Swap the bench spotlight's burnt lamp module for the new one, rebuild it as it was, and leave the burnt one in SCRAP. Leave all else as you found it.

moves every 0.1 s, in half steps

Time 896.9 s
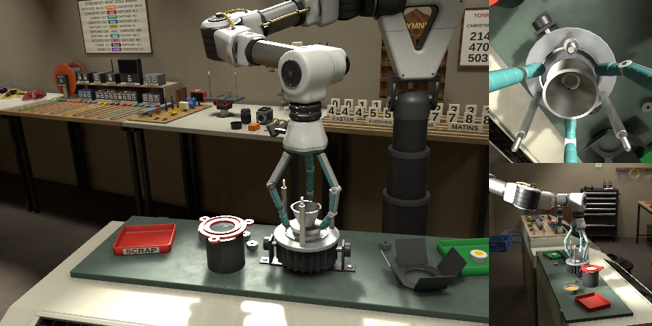C519 R526605460500600500596500528065t500461700i533519699m467519700e487519542

Rt500513500i490494500m510494500
Rt500513500i490494500m511494500
Rt500513500i490494500m511494500
Rt500512500i490494500m511494500
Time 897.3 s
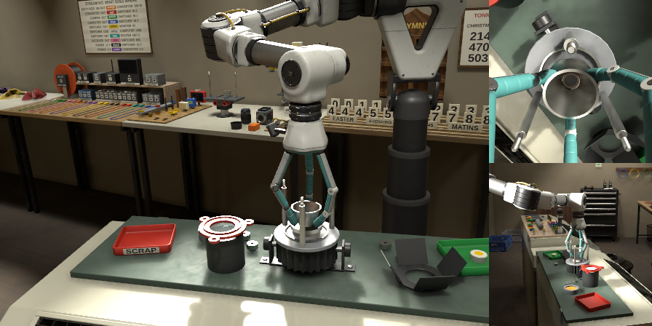C519 R526605460500600500596500528035t500477700i522512700m479512700e487519542

Rt500502500i496498500m504497500
Rt500505498i495497498m505497498
Rt500510496i488493495m511494495
R504490503t500515495i482490493m518491493
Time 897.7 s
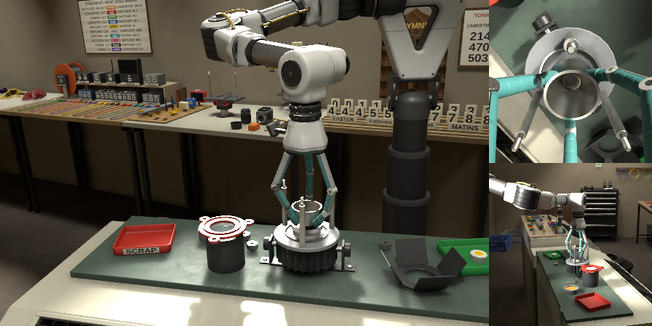C519 R526605460500600500596500528032t500479699i520512699m480511699e487519542

R504478503m518490494
R503450501i482490494
R501416502m518491494
R504382503i483490494
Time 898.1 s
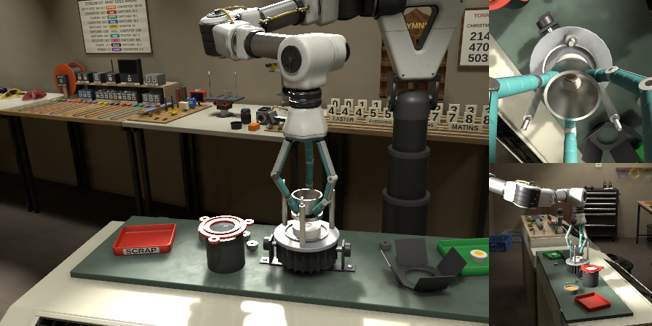C519 R526596460500600500596500528031t500480699i520512699m481511699e486517543

R506364506
R521368514500504500500
R543394529500512500500e494462501
R568430545500522500500
